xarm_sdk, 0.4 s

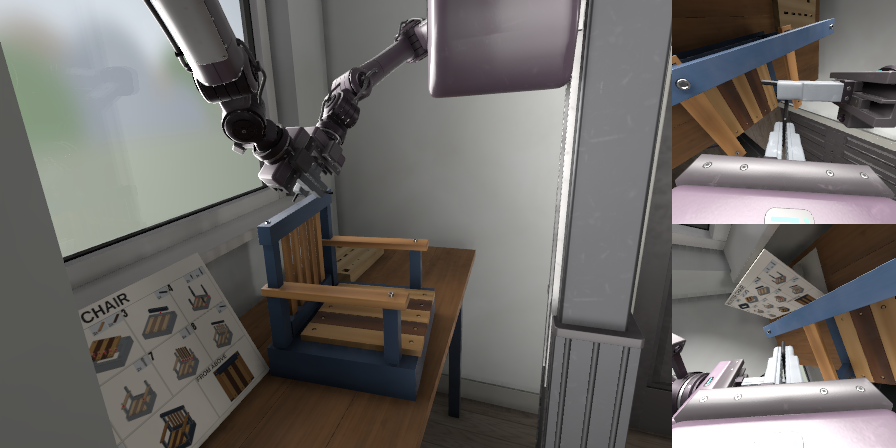R 412 -5 387, 18 69 -70, -25 -66 -71, 4. L 361 19 394, -24 -67 -70, -24 -66 71, 4. Base. Camera 12 694 546, 41 -87 -29, -91 -41 -7
right.set_servo_cartesian([411.7, -5.3, 387.2, -134.9, 2.9, -17.5])
right.set_gripper_position(33)
left.set_servo_cartesian([360.7, 18.6, 394.3, 134.6, -0.2, -19.7])
left.set_gripper_position(35)
base.move(0.0, 0.0, 0.0)

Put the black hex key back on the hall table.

right.set_servo_cartesian([411.7, -5.4, 387.2, -134.8, 2.9, -17.5])
right.set_gripper_position(166)
left.set_servo_cartesian([360.6, 18.7, 394.2, 134.7, -0.3, -19.7])
left.set_gripper_position(4)
base.move(0.0, 0.1, 0.0)
